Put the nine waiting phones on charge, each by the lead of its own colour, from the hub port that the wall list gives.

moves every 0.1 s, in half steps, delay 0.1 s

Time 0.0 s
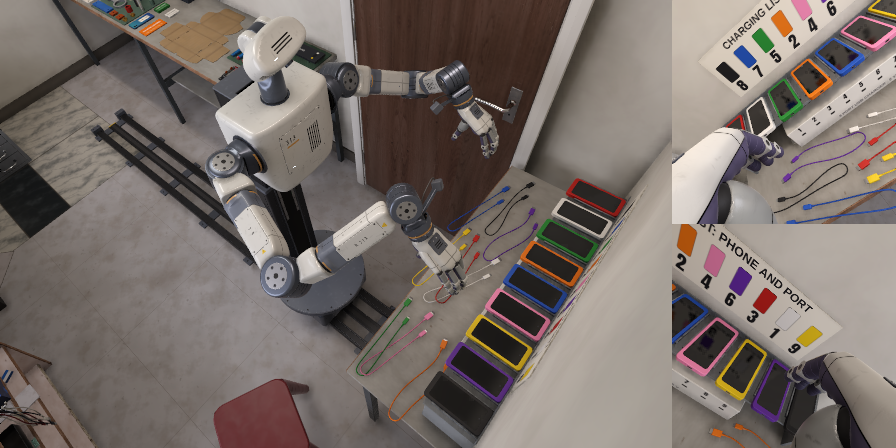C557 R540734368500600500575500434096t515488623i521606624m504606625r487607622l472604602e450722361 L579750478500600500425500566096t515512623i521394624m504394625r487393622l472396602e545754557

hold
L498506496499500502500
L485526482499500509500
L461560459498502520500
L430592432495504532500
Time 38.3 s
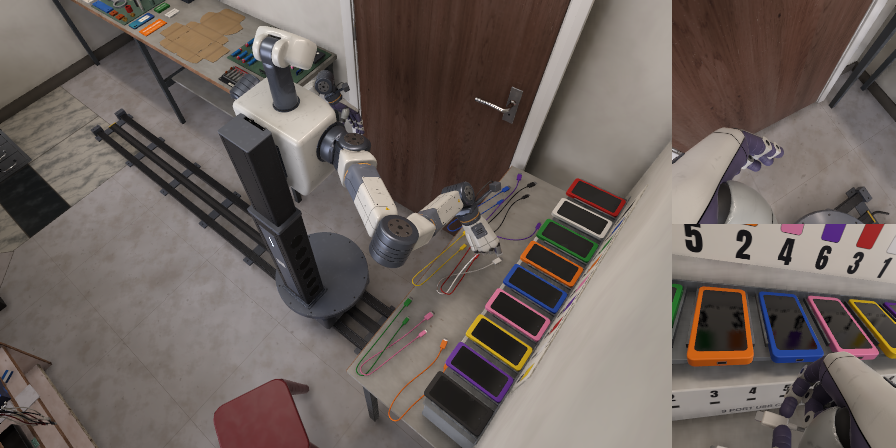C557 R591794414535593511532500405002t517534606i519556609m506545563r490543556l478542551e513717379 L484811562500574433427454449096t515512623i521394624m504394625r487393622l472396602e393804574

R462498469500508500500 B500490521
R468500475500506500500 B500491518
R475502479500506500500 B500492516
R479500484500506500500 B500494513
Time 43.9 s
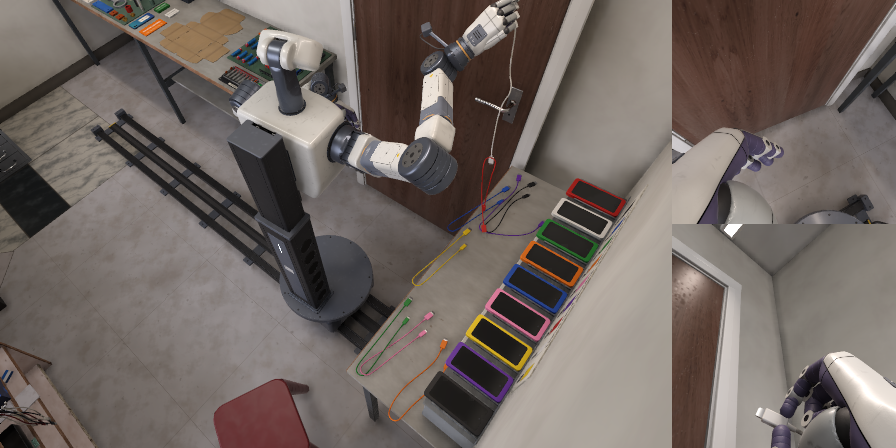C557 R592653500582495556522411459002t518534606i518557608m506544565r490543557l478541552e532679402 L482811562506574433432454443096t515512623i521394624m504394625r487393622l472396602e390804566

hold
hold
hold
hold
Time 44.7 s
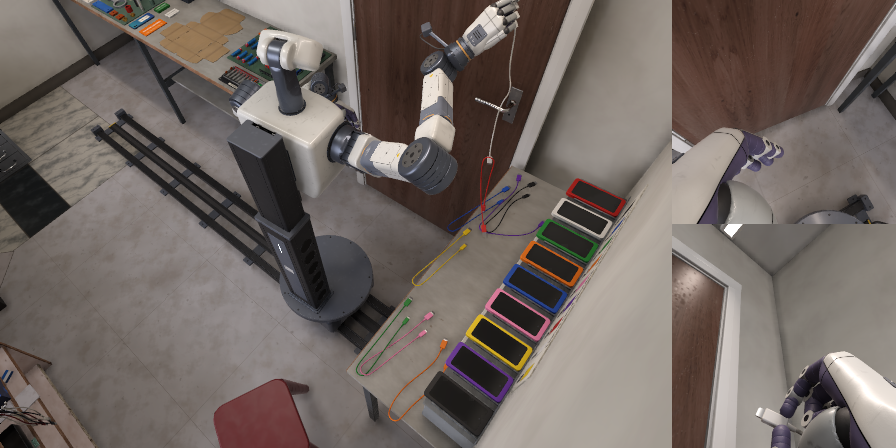C557 R592653500582495556522411459002t518534606i518557608m506544565r490543557l478541552e532679402 L482811562506574433432454443096t515512623i521394624m504394625r487393622l472396602e390804566

R524492479508508509500e524524495
R528492475509510512500
R533490463513512514500
R535488455514514515500
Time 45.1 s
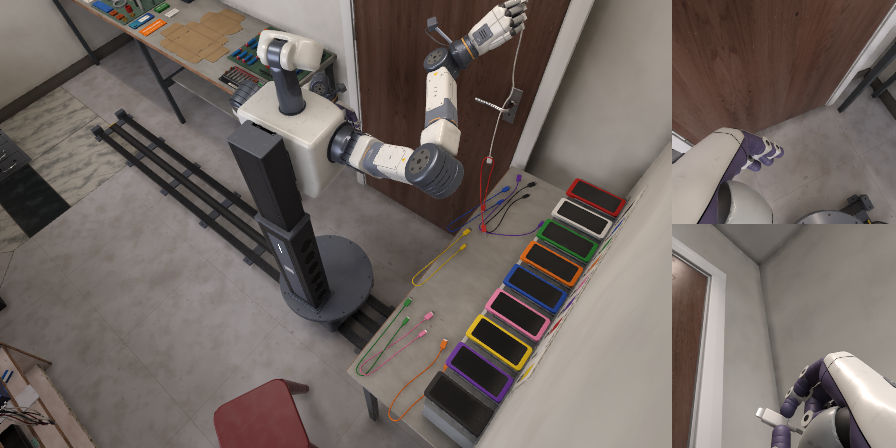C557 R597652496585498552526415454002t518534606i518557608m506544565r490543557l478541552e536683401 L482811562506574433432454443096t515512623i521394624m504394625r487393622l472396602e390804566

R535486451515514518500e490498494
R533488447514514520500e485496494
R526488446514514520500e484498491
R522490446514512520500e487500490
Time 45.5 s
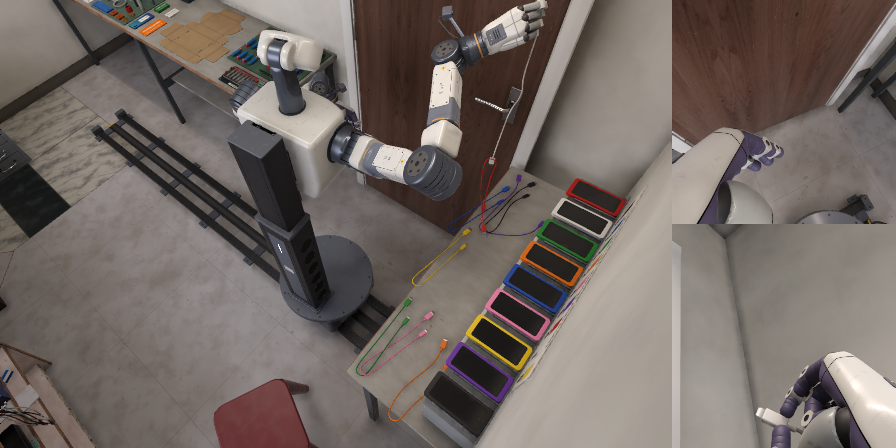C557 R604650485590504543531424443002t518534606i518557608m506544565r490543557l478541552e534683400 L482811562506574433432454443096t515512623i521394624m504394625r487393622l472396602e390804566

R519490446513512517500e485500489
R517492445513512517500e483500490
R513494445512512519500
R510494443512510519500
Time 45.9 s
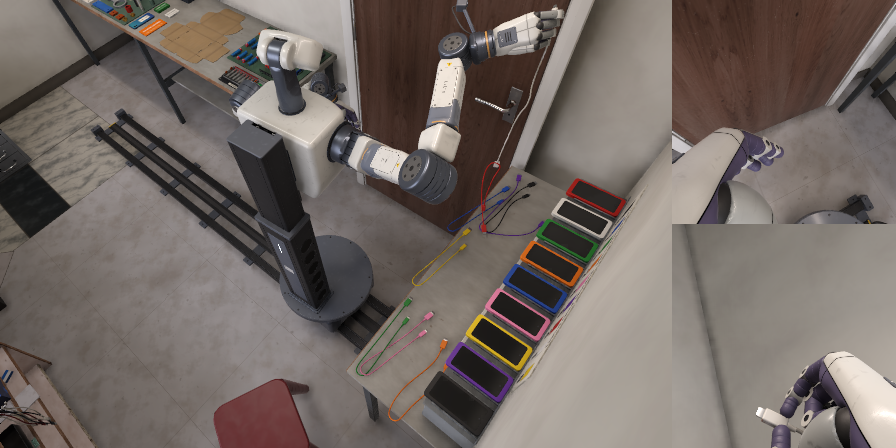C557 R609648474592512537535435433002t518534606i518557608m506544565r490543557l478541552e532684398 L482811562506574433432454443096t515512623i521394624m504394625r487393622l472396602e390804566

R505494443511510518500
R504498445511510518500
R502500444510508519500
R499500446510508519500
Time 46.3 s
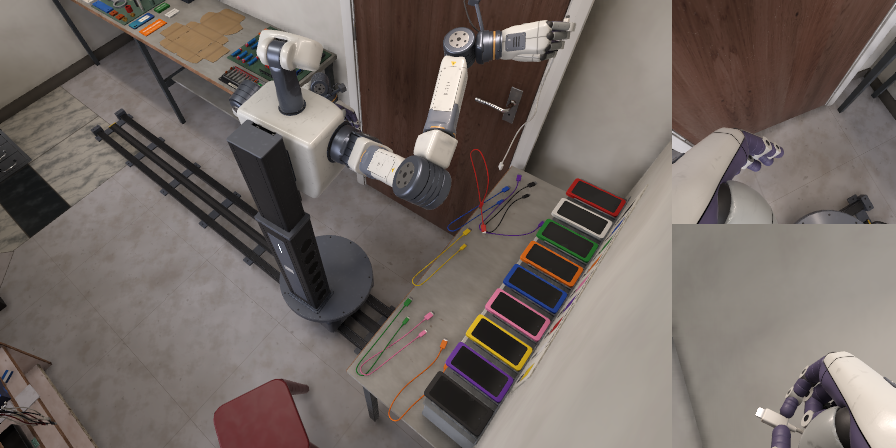C557 R610648460592522531538447424002t518534606i518557608m506544565r490543557l478541552e528686394 L482811562506574433432454443096t515512623i521394624m504394625r487393622l472396602e390804566

R496502447511508518500e493514489
R493502448509508517500e504522489
R493506448509506517500
R492508449508506518500
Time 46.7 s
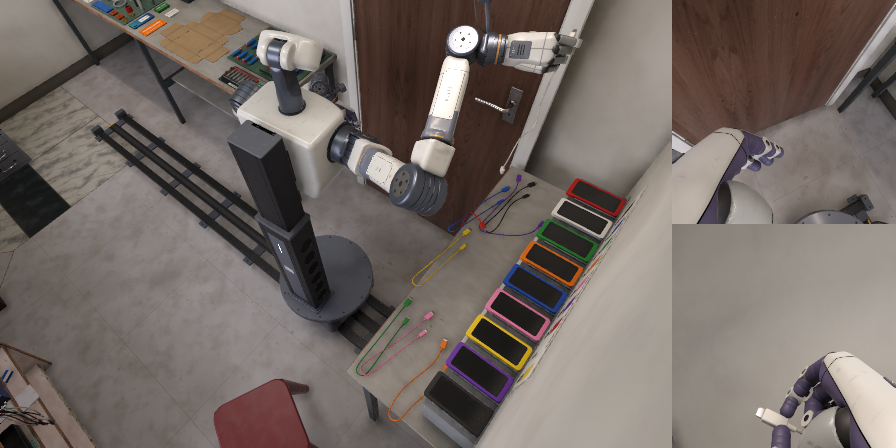C557 R609648450591531528540456420002t518534606i518557608m506544565r490543557l478541552e527689392 L482811562506574433432454443096t515512623i521394624m504394625r487393622l472396602e390804566

R489510450508506518500
R485510454509504517500
R486510460508502514500
R491510467505502512500
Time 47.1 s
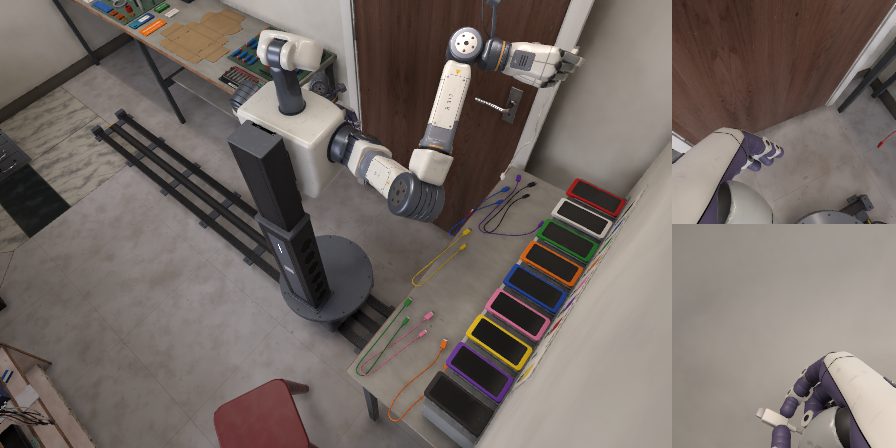C557 R607651440587541528542466416002t518534606i518557608m506544565r490543557l478541552e525692390 L482811562506574433432454443096t515512623i521394624m504394625r487393622l472396602e390804566

R495510476504502509500
R496508484503502506500
R496504491
hold
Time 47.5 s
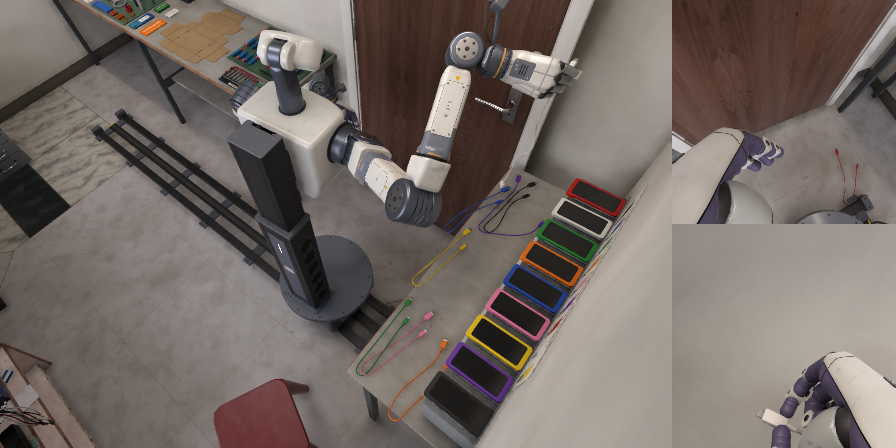C557 R606653435584545528544472414002t518534606i518557608m506544565r490543557l478541552e524694388 L482811562506574433432454443096t515512623i521394624m504394625r487393622l472396602e390804566

R500500500499500502500
Rt499503498r500500501
hold
hold
